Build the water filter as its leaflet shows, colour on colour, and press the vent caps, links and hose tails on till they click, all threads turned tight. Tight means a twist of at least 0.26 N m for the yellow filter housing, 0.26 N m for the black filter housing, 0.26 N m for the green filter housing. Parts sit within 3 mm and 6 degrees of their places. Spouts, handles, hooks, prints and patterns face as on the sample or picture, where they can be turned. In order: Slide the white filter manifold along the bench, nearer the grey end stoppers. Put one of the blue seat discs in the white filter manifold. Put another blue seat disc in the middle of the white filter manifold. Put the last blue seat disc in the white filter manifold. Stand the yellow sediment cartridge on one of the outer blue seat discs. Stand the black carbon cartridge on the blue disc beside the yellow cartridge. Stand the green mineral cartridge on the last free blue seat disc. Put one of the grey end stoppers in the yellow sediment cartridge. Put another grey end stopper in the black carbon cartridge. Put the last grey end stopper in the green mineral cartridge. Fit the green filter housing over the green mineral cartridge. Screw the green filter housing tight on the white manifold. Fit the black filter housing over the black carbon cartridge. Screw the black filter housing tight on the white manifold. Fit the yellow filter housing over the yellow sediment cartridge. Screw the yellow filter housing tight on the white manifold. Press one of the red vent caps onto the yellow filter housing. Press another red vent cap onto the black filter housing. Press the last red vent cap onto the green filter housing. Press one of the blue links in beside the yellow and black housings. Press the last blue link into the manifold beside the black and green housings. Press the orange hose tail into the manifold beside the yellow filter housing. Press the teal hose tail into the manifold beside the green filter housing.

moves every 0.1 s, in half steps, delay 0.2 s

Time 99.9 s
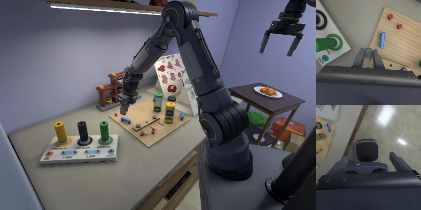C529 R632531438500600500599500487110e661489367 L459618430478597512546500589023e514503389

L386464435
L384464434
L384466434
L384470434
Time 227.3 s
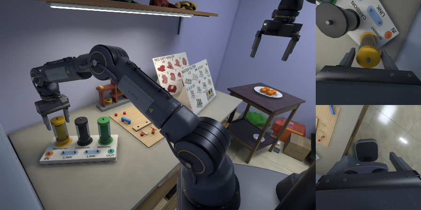C529 R608531411500600500599500488110e637488340 L397618395500600499438500421067e466534366

hold
L502498499500500500500
hold
hold
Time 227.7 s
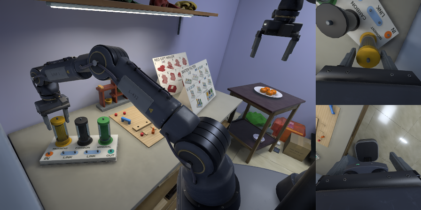C529 R608531411500600500599500488110e637488340 L397618395500600499438499422057e465534366

hold
L502496499500506500500
L502498499500534500500
L502498499500568500500
L502500499500596500500
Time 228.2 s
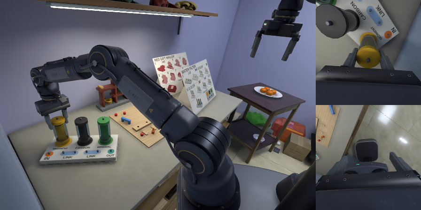C529 R608531411500600500599500488110e637488340 L397618395500600499435499424054e465534367

L502500499500612500500
L501500497500622500500e490498478
L502500499500620500500
L501500497500618500500
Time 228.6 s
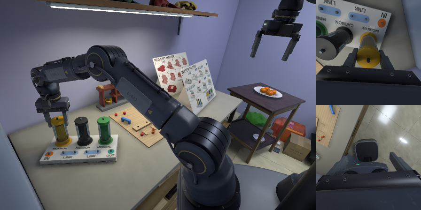C529 R608531411500600500599500488110e637488340 L397618395500600499401500485054e464533365

L502500499500620500500
L502500499500624500500
L502500499500622500500
L502500499500620500500
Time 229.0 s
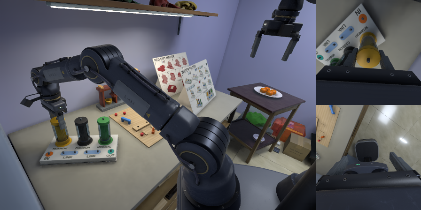C529 R608531411500600500599500488110e637488340 L397618395499600500433500574054e462533360

L502500499500620500500
L502500499500620500500
L502500499500624500500
L502500499500620500500
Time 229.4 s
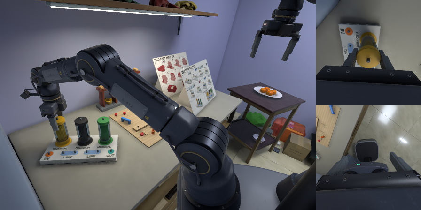C529 R608531411500600500599500488110e637488340 L397618395500600500502500600054e461533358

L502500499500620500500
L502500499500620500500
L502500499500622500500e486512483
L502500499500620500500
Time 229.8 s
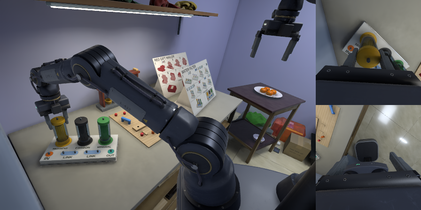C529 R608531411500600500599500488110e637488340 L397618395500600500578500562054e459534355

L502500499500622500500
L502500499500620500500
L502500499500622500500
L502500499500620500500
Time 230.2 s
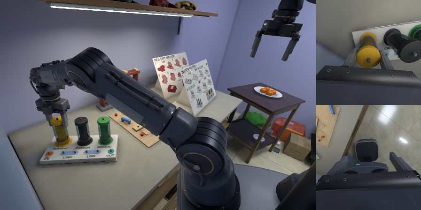C529 R608531411500600500599500488110e637488340 L397618395501600500598499480054e457535352

L502500499500622500500
L502500499500622500500
L502500499500618500500
L502500499500608500500
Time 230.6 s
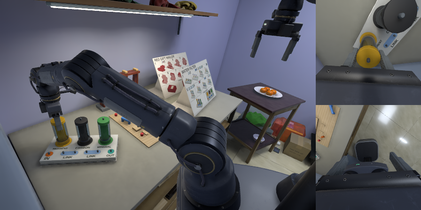C529 R608531411500600500599500488110e637488340 L397619395501600500547499412054e456536350

L502500499500596500500
L502500499500576500500
L502500499500556500500
L502500499500532500500
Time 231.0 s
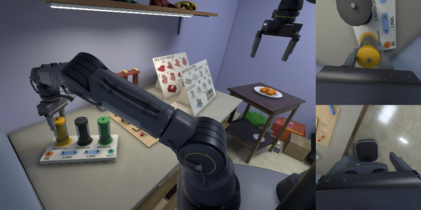C529 R608531411500600500599500488110e637488340 L397619395500600499471499404054e455538348

hold
hold
hold
L502500499501500502514
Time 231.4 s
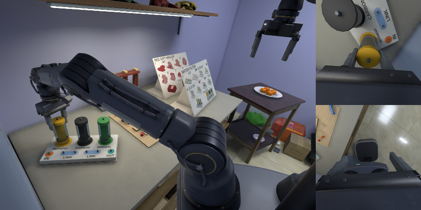C529 R608531411500600500599500488110e637488340 L397619395500600499457499410054e455538347

hold
L502500499500498500500
hold
hold
hold
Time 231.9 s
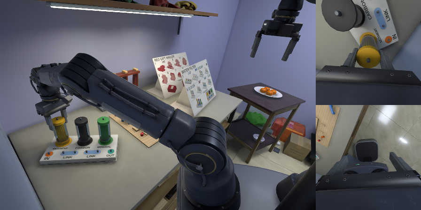C529 R608531411500600500599500488110e637488340 L397619395500600499457500410061e455538347

R502498496 L502498496500482500500
L502496496500452500500e501502497
L503496498500422500500
L502496496500402500500
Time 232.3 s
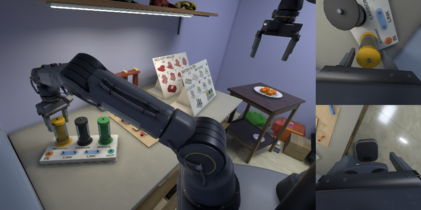C529 R608531411500600500599500488110e637488340 L397619395500600499466499406068e455538347

L502496499501392502500
L502496499500386500500
L502498499500386500500
L501498497500384500500
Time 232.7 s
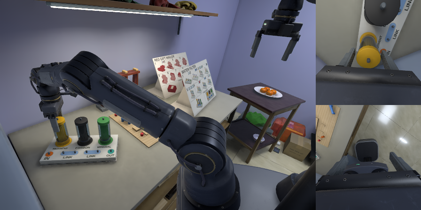C529 R608531411500600500599500488110e637488340 L397619395500600500535500406068e455537348

L503496498500386500500
L503496498500388500500
L502498499500386500500
L502498499500386500500
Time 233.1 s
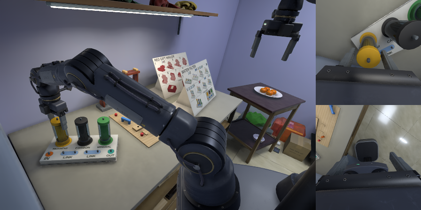C529 R608531411500600500599500488110e637488340 L397619395501600500593499463068e457536351

L502498496500388500500
L503498498500386500500e503500508
L501498497500386500500
L501498497500386500500
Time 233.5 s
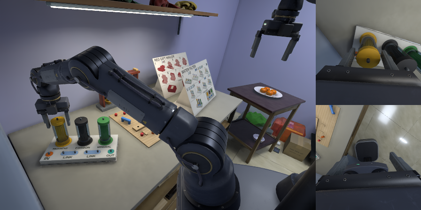C529 R608531411500600500599500488110e637488340 L397619395500600500586500552068e459534354

L502498499500388500500
L502496499500388500500
L502496499500386500500
L503498498501388502500
